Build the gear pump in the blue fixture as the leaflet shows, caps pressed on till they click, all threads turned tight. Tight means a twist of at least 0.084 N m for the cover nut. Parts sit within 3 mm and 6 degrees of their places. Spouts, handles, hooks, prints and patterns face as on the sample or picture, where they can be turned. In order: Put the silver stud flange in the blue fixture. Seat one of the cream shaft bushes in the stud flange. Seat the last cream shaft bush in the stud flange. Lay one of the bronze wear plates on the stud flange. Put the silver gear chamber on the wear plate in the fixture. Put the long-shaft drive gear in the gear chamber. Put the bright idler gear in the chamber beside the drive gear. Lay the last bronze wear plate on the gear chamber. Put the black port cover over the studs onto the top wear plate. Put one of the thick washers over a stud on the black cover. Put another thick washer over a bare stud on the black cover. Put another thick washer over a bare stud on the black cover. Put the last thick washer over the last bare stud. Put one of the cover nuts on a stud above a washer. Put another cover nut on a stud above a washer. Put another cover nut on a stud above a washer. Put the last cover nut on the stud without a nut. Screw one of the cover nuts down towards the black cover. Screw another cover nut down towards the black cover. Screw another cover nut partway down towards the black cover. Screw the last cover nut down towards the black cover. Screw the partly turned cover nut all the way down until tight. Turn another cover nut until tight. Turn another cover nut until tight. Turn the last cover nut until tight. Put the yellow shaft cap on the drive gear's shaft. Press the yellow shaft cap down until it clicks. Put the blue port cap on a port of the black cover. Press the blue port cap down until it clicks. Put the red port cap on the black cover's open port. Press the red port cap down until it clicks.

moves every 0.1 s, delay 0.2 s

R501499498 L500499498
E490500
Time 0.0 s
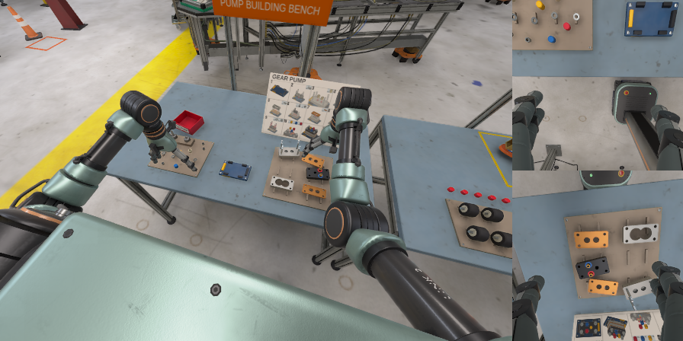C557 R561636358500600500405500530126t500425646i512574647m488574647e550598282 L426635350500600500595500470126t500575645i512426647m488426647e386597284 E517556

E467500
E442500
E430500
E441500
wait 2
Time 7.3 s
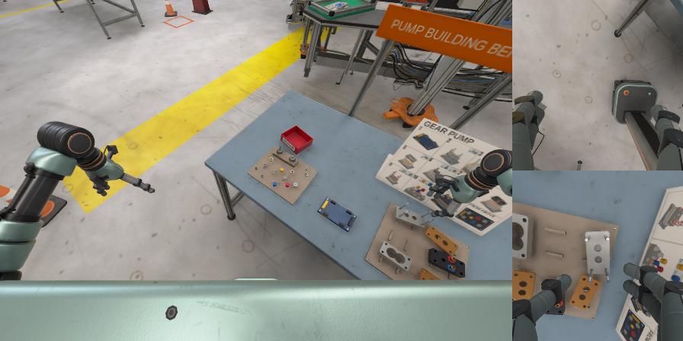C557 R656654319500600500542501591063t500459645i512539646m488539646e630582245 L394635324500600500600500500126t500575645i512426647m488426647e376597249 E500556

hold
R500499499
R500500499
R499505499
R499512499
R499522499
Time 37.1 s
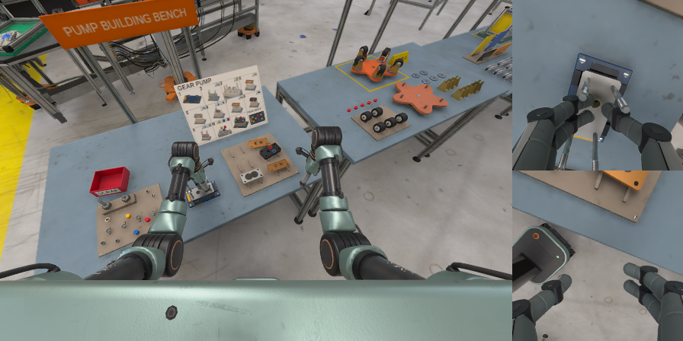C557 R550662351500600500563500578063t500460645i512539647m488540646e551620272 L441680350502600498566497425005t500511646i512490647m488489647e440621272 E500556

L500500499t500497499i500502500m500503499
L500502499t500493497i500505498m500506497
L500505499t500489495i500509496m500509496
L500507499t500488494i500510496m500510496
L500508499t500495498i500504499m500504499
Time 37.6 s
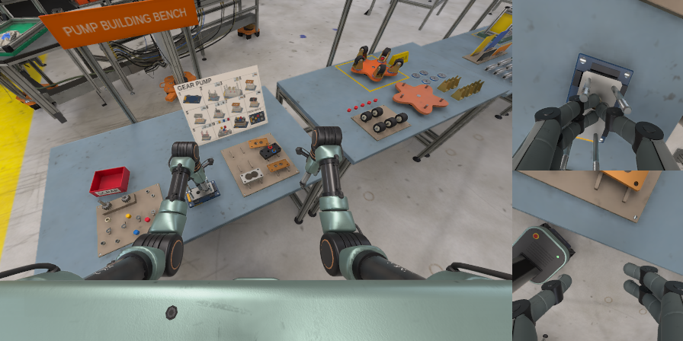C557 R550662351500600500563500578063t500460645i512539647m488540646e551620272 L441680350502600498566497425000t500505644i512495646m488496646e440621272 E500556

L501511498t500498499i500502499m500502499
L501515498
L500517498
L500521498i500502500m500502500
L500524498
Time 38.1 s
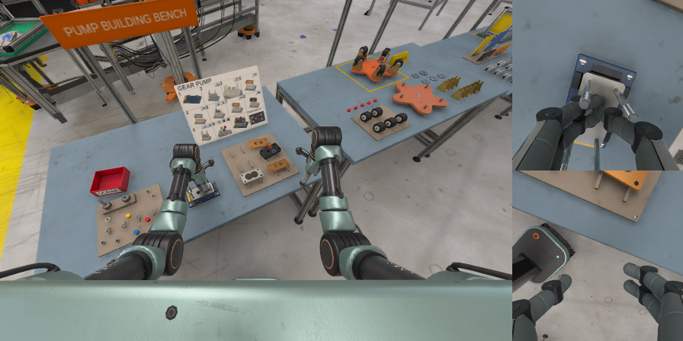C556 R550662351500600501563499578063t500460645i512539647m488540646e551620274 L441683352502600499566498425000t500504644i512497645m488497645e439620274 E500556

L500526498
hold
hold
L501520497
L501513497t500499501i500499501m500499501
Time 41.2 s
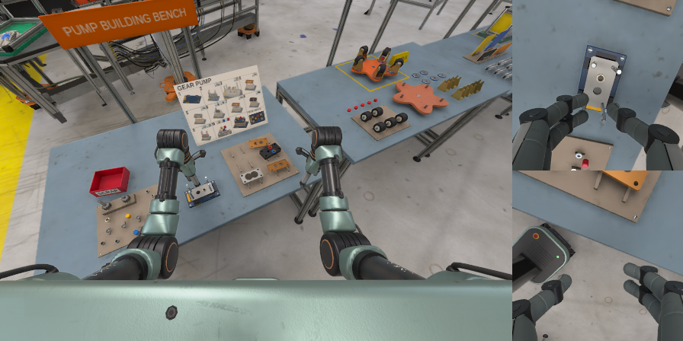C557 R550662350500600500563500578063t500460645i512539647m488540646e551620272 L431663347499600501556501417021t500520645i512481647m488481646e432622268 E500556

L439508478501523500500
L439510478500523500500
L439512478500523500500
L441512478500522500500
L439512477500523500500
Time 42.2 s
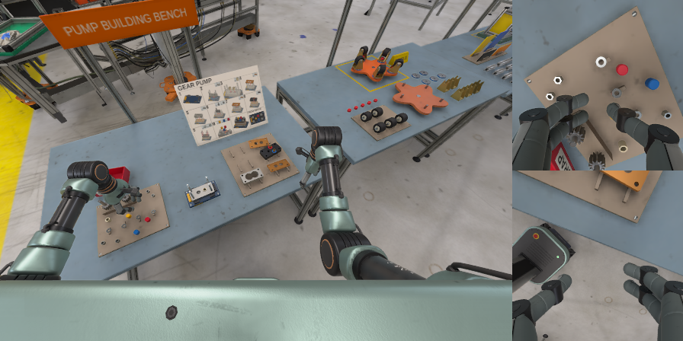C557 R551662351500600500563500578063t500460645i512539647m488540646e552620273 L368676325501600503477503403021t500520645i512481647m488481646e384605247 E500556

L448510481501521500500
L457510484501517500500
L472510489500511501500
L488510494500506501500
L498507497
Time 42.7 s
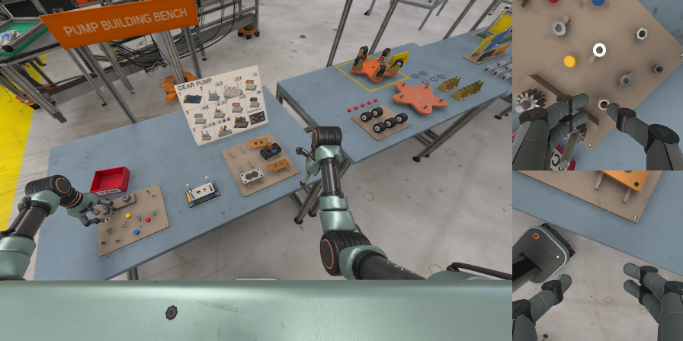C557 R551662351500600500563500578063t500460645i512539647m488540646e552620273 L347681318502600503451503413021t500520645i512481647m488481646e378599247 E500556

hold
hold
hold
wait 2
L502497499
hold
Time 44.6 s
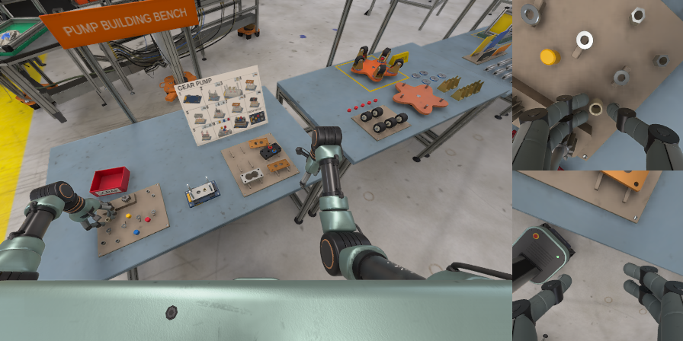C557 R551662351500600500563500578063t500460645i512539647m488540646e552620272 L346687317501600503450503414020t500519645i512482647m488482646e380601249 E500556

Lt500495500i500505500m500505500
Lt500495500i500505500m500505500
Lt500495500i500505500m500505500
Lt500498499i500502499m500501499
Lt500495497i500504498m500503498
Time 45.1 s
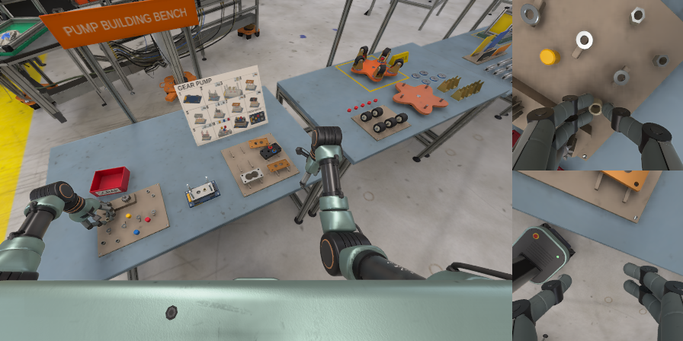C557 R551662351500600500563500578063t500460645i512539647m488540646e552620272 L346687317501600503450503414009t500513646i512488647m488488647e380601249 E500556

Lt500492496i500506497m500505497
Lm500506497
Lt500492497i500507497m500506498
hold
hold
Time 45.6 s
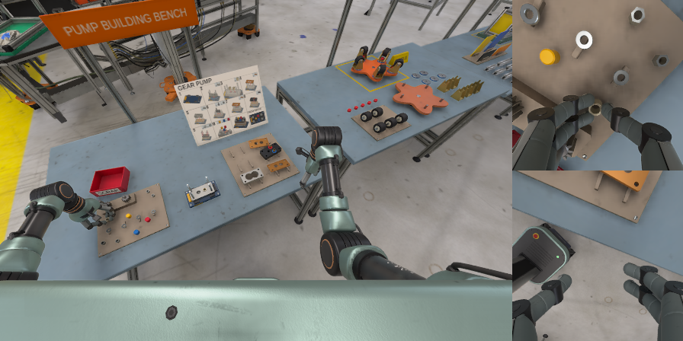C557 R551662351500600500563500578063t500460645i512539647m488540646e552620272 L346687317501600503450503414007t500512645i512488646m488489646e380601249 E500556

L501493499i500506498
L502486500
L511477502500497500500
L524473506500494500500
L541476512500491500500
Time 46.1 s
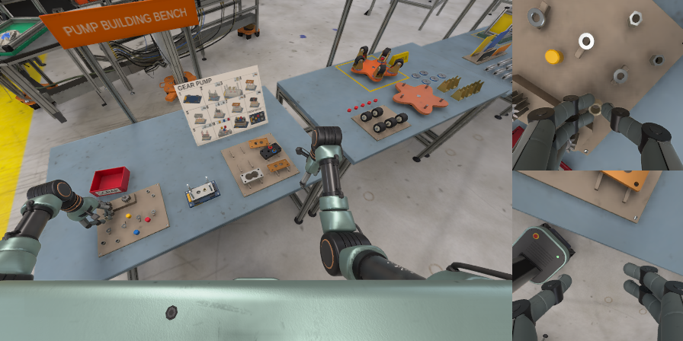C557 R551662351500600500563500578063t500460645i512539647m488540646e552620272 L347683317501600503451503413007t500512645i512488646m488489646e378600247 E500556

L553482517500488500500
L560486519500486500500
L561486520500486500500
L561487519500486499500
L561486520500486499500
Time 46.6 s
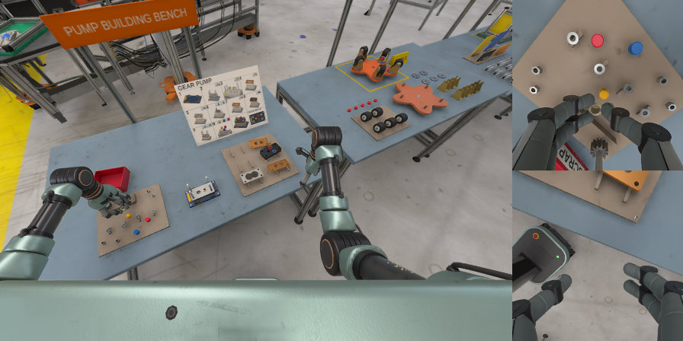C557 R551662351500600500563500578063t500460645i512539647m488540646e552620273 L372674326500600503469503405007t500512645i512488646m488488646e383605246 E500556

L559486519500486500500
L560486519500486500500
L561487519500486500500
L561487519500486500500
L560488519500487500500
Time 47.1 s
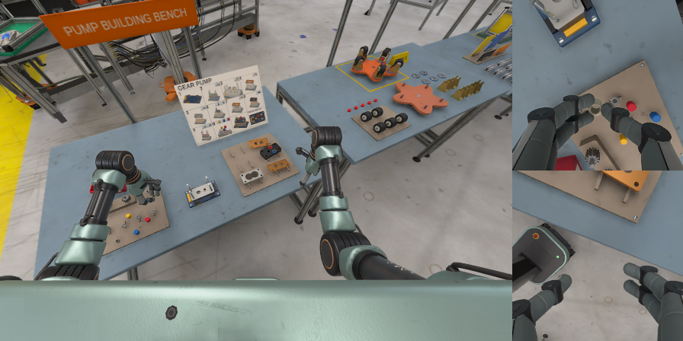C557 R551662351500600500563500578063t500460645i512539647m488540646e552620272 L403667336500600503494503400007t500512645i512488646m488488646e405618255 E500556

L560491519500487500500
L556502517500487500500
L550514515500488500500
L530529509501493500500
L511537503
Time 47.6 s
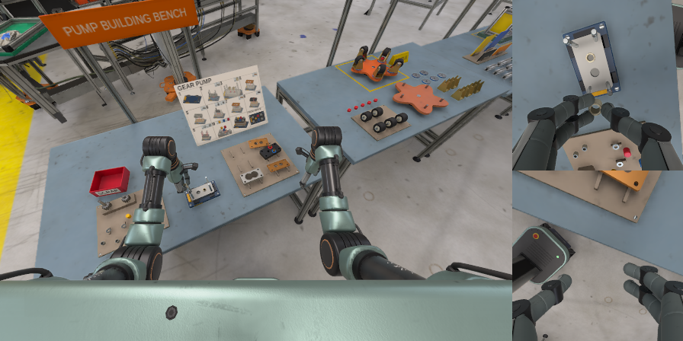C557 R550662351500600500563500578063t500460645i512539647m488540646e551620272 L432667346499600502517502402007t500512645i512488646m488488646e433623266 E500556

L500533498
L499521498
L499509499
L500503499500500500500
hold
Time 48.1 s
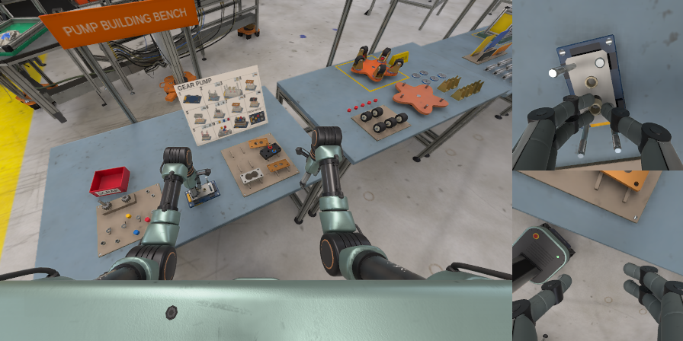C557 R551662351500600500563500578063t500460645i512539647m488540646e552620272 L435680347499600503519503402007t500512645i512488646m488488646e436623265 E500556

hold
L500498499
hold
L499499499
L499499499
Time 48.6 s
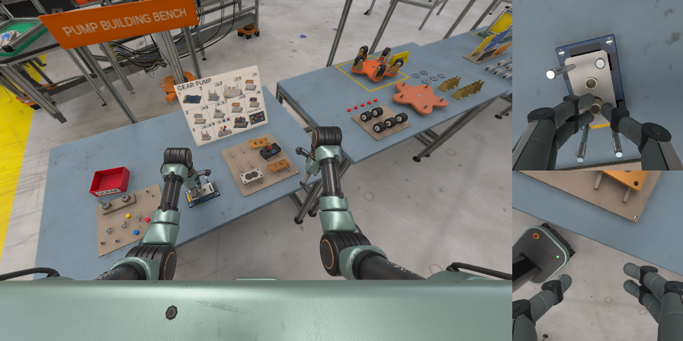C557 R551662351500600500563500578063t500460645i512539647m488540646e551620272 L435680347499600503519503402007t500512645i512488646m488488646e436623265 E500556

hold
hold
L500500499
L500502499502500500500
L500503499
L500504498501500499500
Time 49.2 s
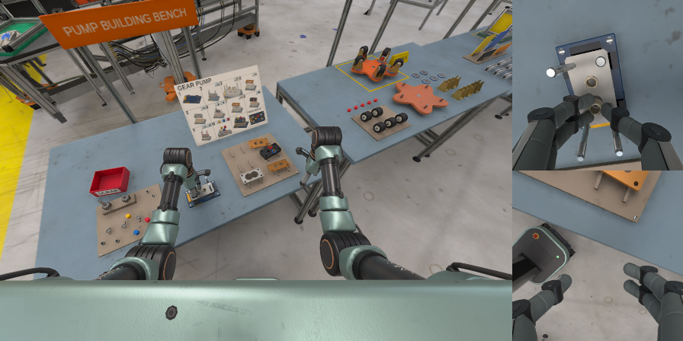C557 R551662351500600500563500578063t500460645i512539647m488540646e551620272 L434681347499600504519504402007t500512645i512488646m488488646e436623265 E500556

L500504499
L500505499
L500503499501500500500t500496499i500504499m500503499
Lt500499500i500500501m500499500
Lt500502500i500498500m500498500
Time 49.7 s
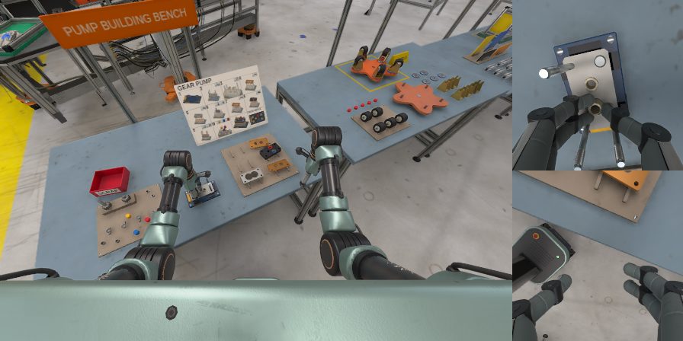C557 R550662351500600500563500578063t500460645i512539647m488540646e551620272 L434683347500600505519505402007t500512645i512488646m488489646e435624264 E500556

Lt500503500i500497500m500497500
Li500498499
hold
Lt500502500
Lt500503500
hold
Lt500503501
hold
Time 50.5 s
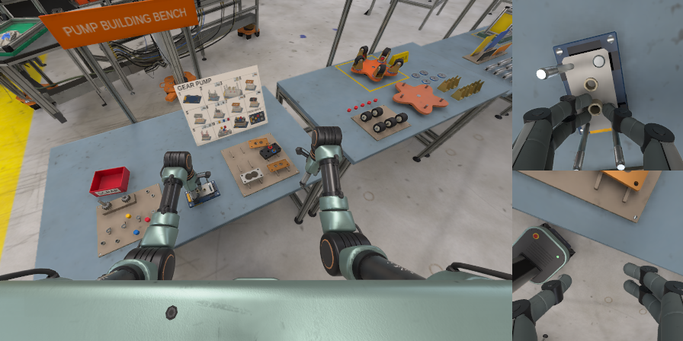C557 R550662351500600500563500578063t500460645i512539647m488540646e551620272 L434683347500600505520505402013t500515644i512485646m488485646e435624264 E500556

hold
L500494499
L500490499499500500500
L500489500497500500500i500499500
L500491501495500500500
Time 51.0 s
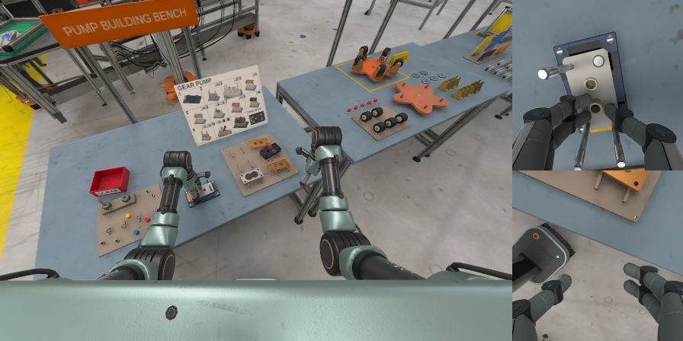C557 R551662351500600500563500578063t500460645i512539647m488540646e551620272 L434681347500600505520505402015t500517645i512485646m488485646e435624264 E500556

L500495501494500500500m500499500
L500497502496500500500
L500498500
L500498499499500500500
hold
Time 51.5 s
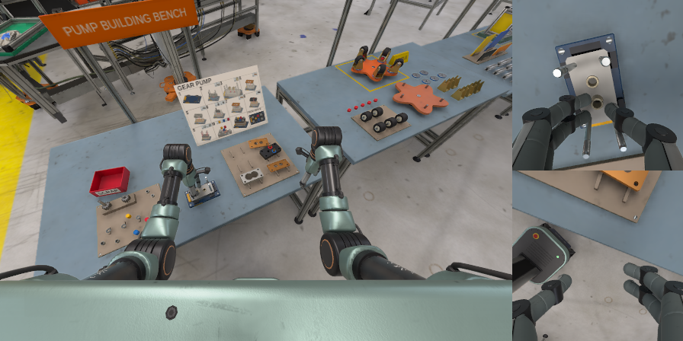C557 R551662350500600500563500578063t500460645i512539647m488540646e551620272 L434679347500600498519498402016t500517645i512484646m488484646e435622269 E500556

Lt500496500i500504500m500504500
hold
Lt500495500i500504500m500504500
Lt500495500i500505500m500504500
Lt500495500m500504500
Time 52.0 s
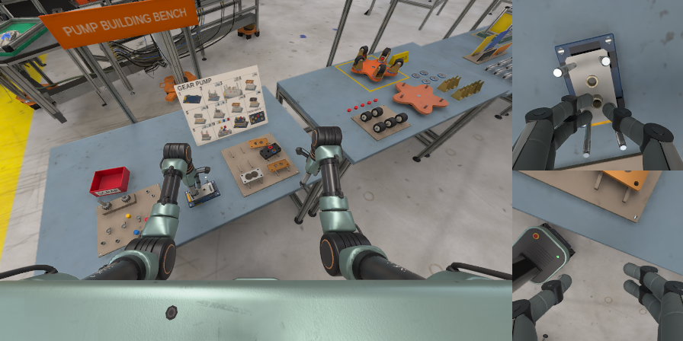C557 R550662350500600500563500578063t500460645i512539647m488540646e551620272 L434679347500600497520497402008t500513645i512488646m488488646e435622269 E500556

Lt500495500i500505500m500504500
Lt500495500i500505500m500505500
Li500505500m500505500
Lt500499500i500501500m500501500
L500501499t500495497i500504498m500504498
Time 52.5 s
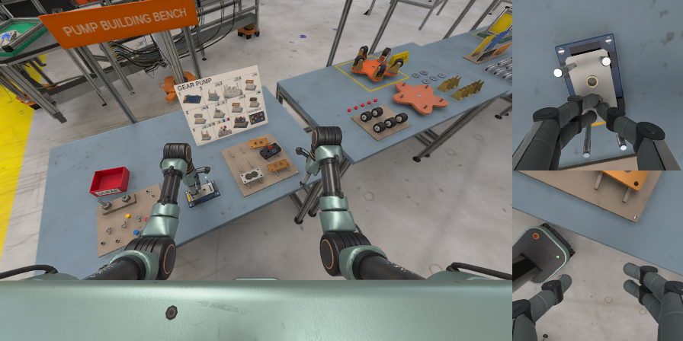C557 R551662351500600500563500578063t500460645i512539647m488540646e551620272 L434679347500600497520497402000t500506645i512494647m488494647e435622269 E500556

L500504499t500490495i500508496m500507496
L500507499t500487494i500510496m500509496
L500508499t500495498i500504499m500504499
L500512499t500498500i500501500m500502500
L500515498t500497499i500502499
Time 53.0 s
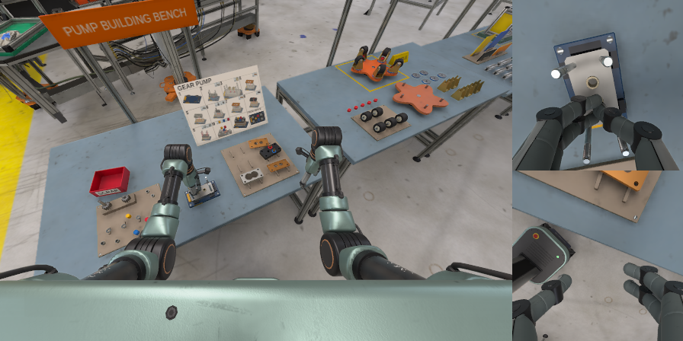C557 R550662351500600500563500578063t500460645i512539647m488540646e551620272 L434681348500600497520497402000t500503644i512497645m488496645e435622270 E500556

L500515498t500496498i500503499m500504498
L500517498t500495498
L500517498t500494498i500504499m500505498
L500517498499500499500t500493498i500505499m500505498
Lt500492497m500506497
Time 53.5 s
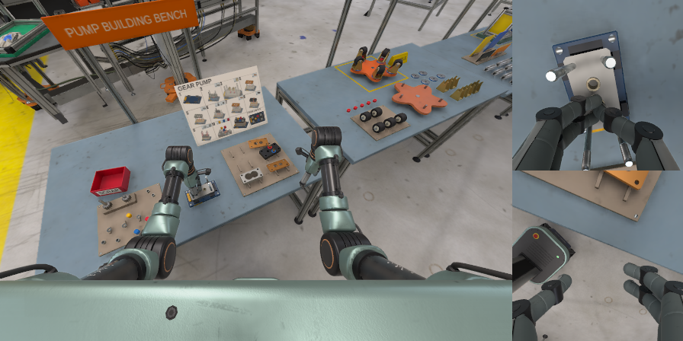C556 R550662352500600501563499578063t500460645i512539647m488540646e551620275 L433683350499600498520498402000t500503643i512497645m488496646e435621273 E500556

Li500506498m500507497
L500516497
L500511497t500496498i500502499m500503498
L500503497t500504501i500495501m500497500
L500489497t500510502i500491502m500493501
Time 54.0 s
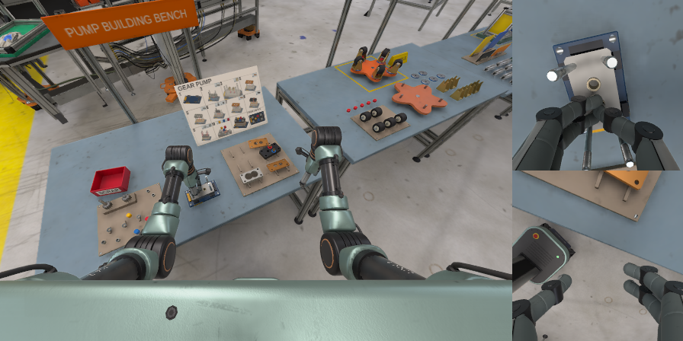C556 R550662351500600501563500578063t500460645i512539647m488540646e551620274 L434683349500600498520498402000t500503643i512497644m488496645e435621272 E500556

L500472498t500510503
L500458498t500515502i500486502m500486501
L499455495t500519501i500481501m500481501
L489461490
L476472485501500500500
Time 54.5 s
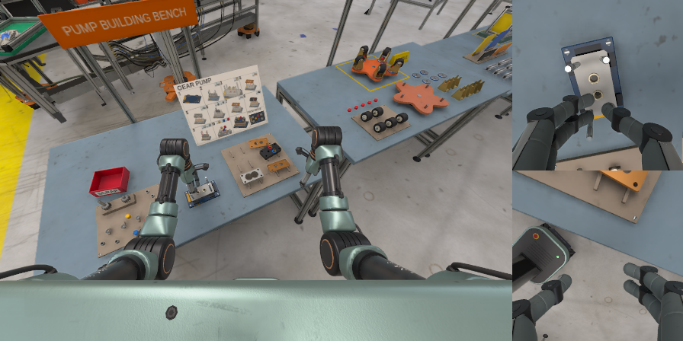C557 R550662350500600500563500578063t500460645i512539647m488540646e551620272 L434667347500600497520497402027t500523646i512479647m488479647e435621270 E500556

L461485478
L452494473501500500500
L451498471
L460499475501500500500
L472499482
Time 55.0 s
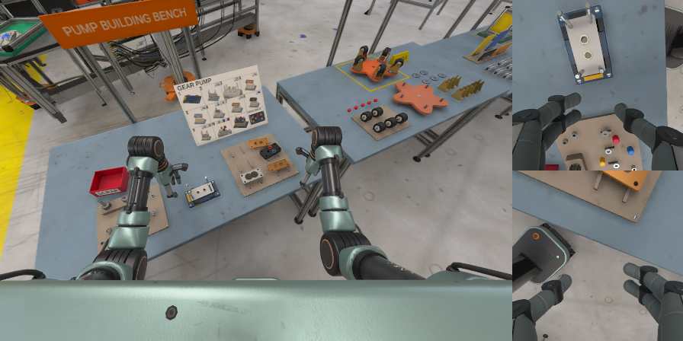C557 R551662350500600500563500578063t500460645i512539647m488540646e552620272 L416662337500600499520499402040t500529646i512472647m488472647e415621259 E500556

L483499489
L493499495
hold
hold
hold
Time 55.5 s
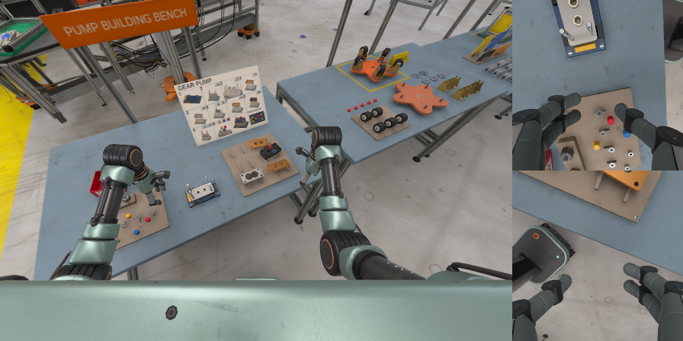C557 R551662351500600500563500578063t500460645i512539647m488540646e552620272 L407662332500600500520499402040t500529646i512472647m488472647e404619254 E500556

hold
hold
L501500499
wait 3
L500504499
L500509499
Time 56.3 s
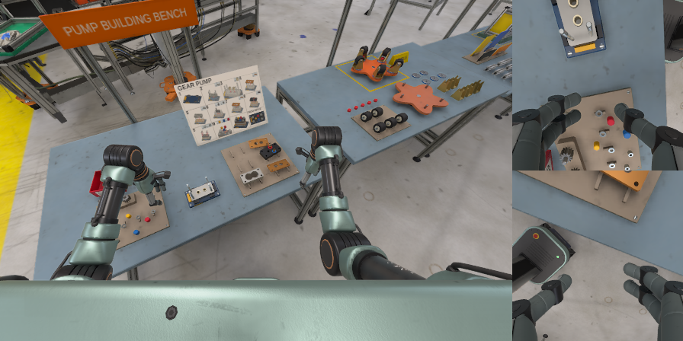C557 R551662351500600500563500578063t500460645i512539647m488540646e552620272 L407662332500600499520499402040t500529646i512472647m488472647e404619254 E500556

L501511499
L503508500
L511497506
L523486513501500501500
L537486522
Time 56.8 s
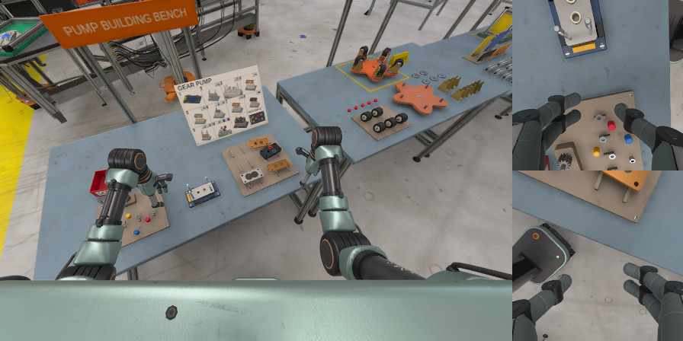C557 R551662351500600500563500578063t500460645i512539647m488540646e552620273 L409665334500600500520500402040t500529646i512472647m488472647e407620255 E500556

L547493527
L552497530
L550498529
L544498526
L536499520
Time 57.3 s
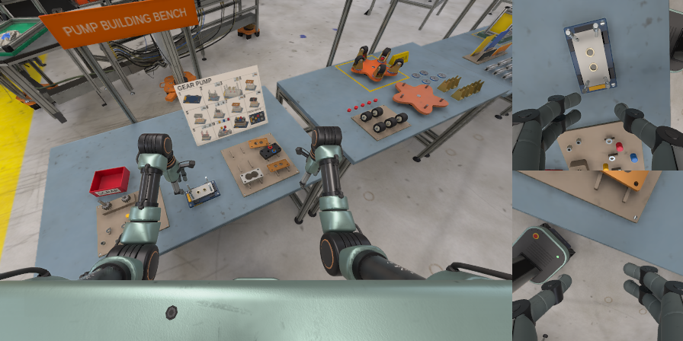C557 R550662351500600500563500578063t500460645i512539647m488540646e551620272 L430662346499600500520500402040t500529646i512472647m488472647e431622268 E500556

L525499514
L515499508
L506499503
L502499500
hold
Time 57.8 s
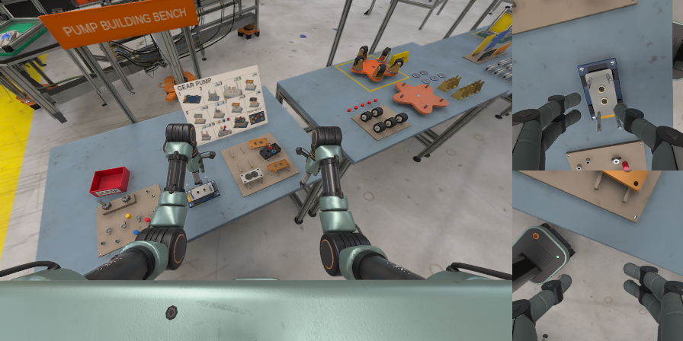C557 R550662350500600500563500578063t500460645i512539647m488540646e551620272 L442662353499600500520500402040t500529646i512472647m488472647e442619275 E500556

hold
B500500502
B500499509
B500499520
B500498532
B501498542
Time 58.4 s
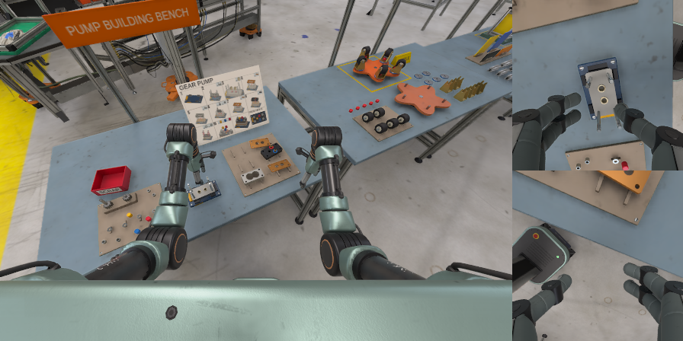C557 R550662350500600500563500578063t500460645i512539647m488540646e552620272 L442662353499600500520500402040t500529646i512472647m488472647e442619276 E500556

B501497553
B501497560
B501497568
B501496573
B501496580
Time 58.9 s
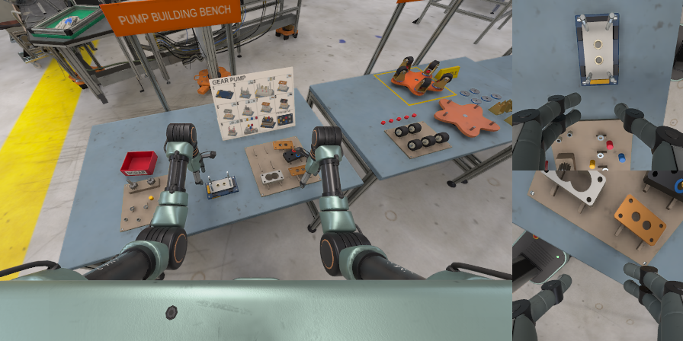C557 R550662350500600500563500578063t500460645i512539647m488540646e552620271 L442662353499600500520500402040t500529646i512472647m488472647e443619276 E500556

B501496583
B501496585
B501495583
B501495584
B501496581
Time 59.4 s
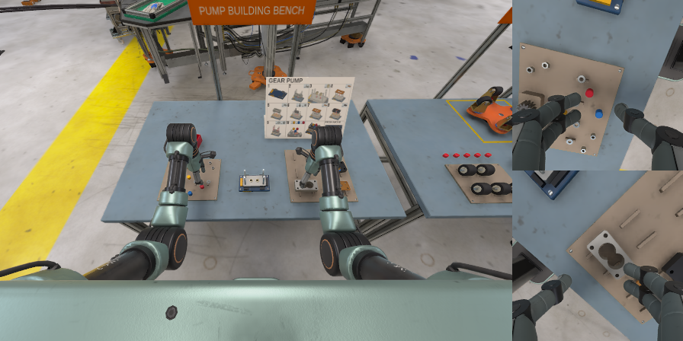C557 R551662350500600500563500578063t500460645i512539647m488540646e552620272 L442662353499600500520500402040t500529646i512472647m488472647e442619275 E500556

B501496576
B501496571
B501497564
B500498558
B500498547
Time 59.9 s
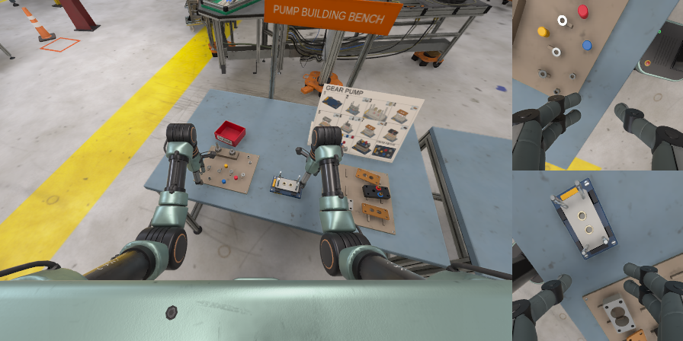C557 R550662350500600500563500578063t500460645i512539647m488540646e551620272 L442662353500600500520500402040t500529646i512472647m488472647e442619275 E500556

B500498538
B501498527
B500499516
hold
hold
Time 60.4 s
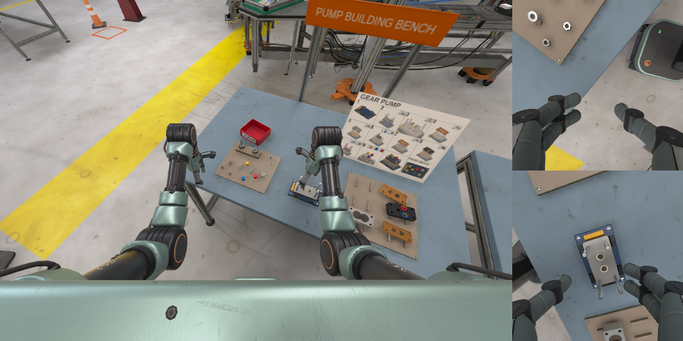C557 R551662351500600500563500578063t500460645i512539647m488540646e552620272 L442662353500600500520500402040t500529646i512472647m488472647e442619275 E500556

hold
hold
hold
R505500496
R513500492500499500500
R526501485
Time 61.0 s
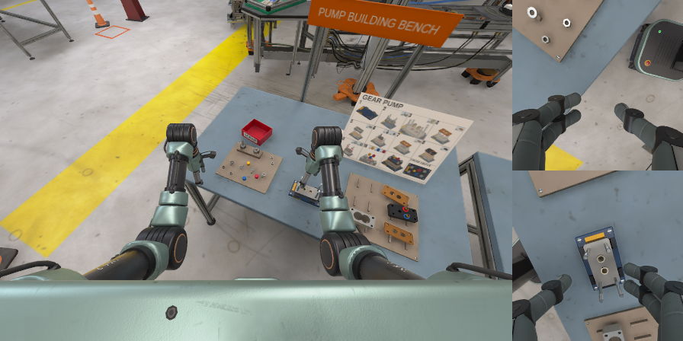C557 R551662350500600500563500578063t500460645i512539647m488540646e552620272 L442662353499600500520500402040t500529646i512472647m488472647e442619275 E500556

R537502480500498500500
R548504474500497500500
R555505470500496500500
R558507469500497500500
R558508469500497500500
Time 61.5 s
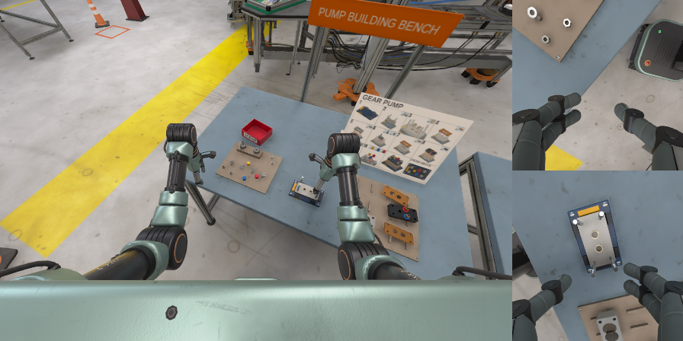C557 R568663341500600500560499580063t500460645i512539647m488540646e571624262 L442662353499600500520500402040t500529646i512472647m488472647e442619275 E500556

R557510469500497500500
R556511469500497500500
R556512469500497500500
R556512469500497500500
R557512469500497500500
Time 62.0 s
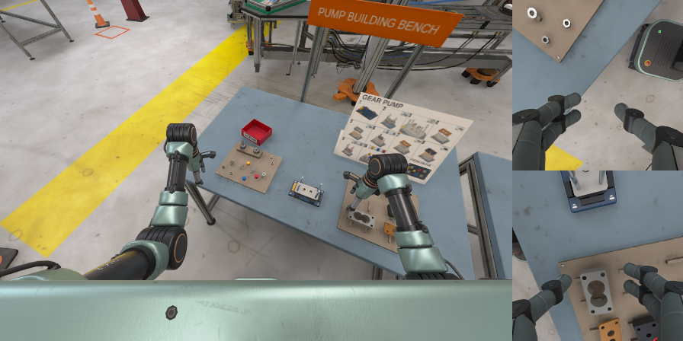C557 R600669325500600500555499584063t500460645i512539647m488540646e602614245 L442662354499600500520500402040t500529646i512472647m488472647e441619275 E500556

R557512469500497500500
R557512469500497500500
R555512470500496500500
R547514474500497500500
R537517479500498500500
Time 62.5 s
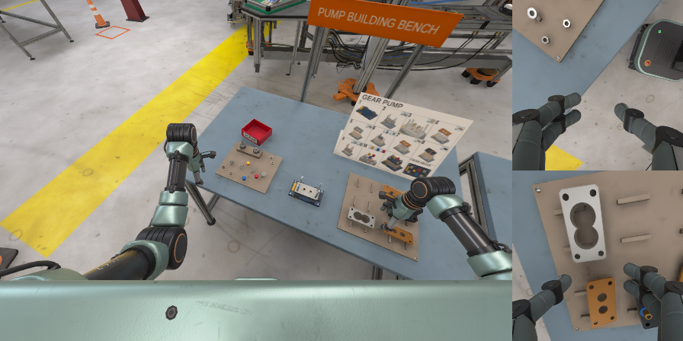C557 R629676310500600500550500587063t500460645i512539647m488540646e623594234 L442662354499600500520500402040t500529646i512472647m488472647e441619276 E500556

R521517486
R508515494
R500509498
hold
hold
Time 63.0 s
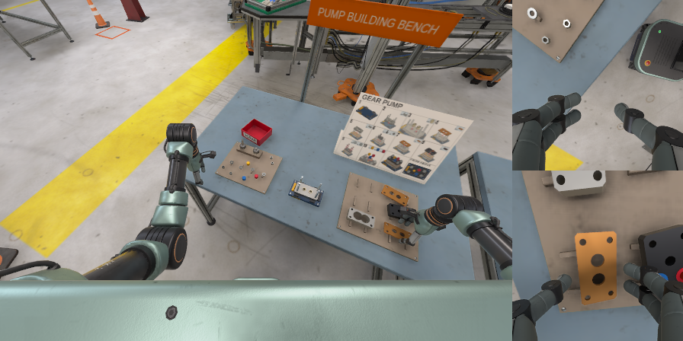C557 R639684304499600500548500588063t500460645i512539647m488540646e623594233 L442662354499600500520500402040t500529646i512472647m488472647e441619276 E500556

hold
hold
R499498499
R497497499
hold
hold
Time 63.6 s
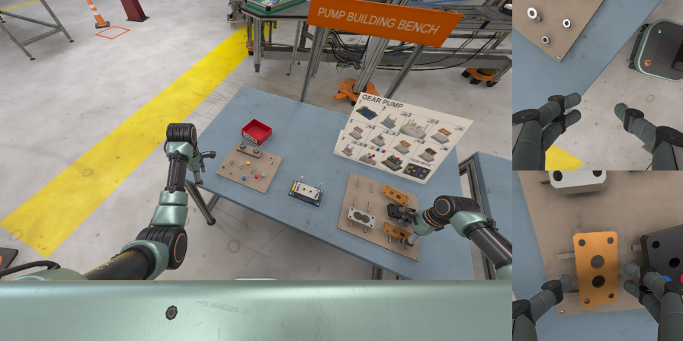C557 R639684304500600500548500588063t500460645i512539647m488540646e623594232 L442662354499600500520500402040t500529646i512472647m488472647e441619275 E500556

hold
R500494499
R499487499
R499476499
R499467499
R500463499
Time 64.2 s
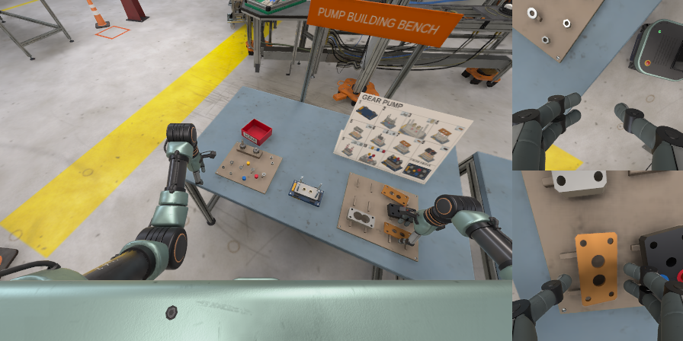C557 R639679304500600500548500588063t500460645i512539647m488540646e626588232 L442662354499600500520500402040t500529646i512472647m488472647e441619275 E500556

R500464499
R499471499
R498481499
R498491498
hold
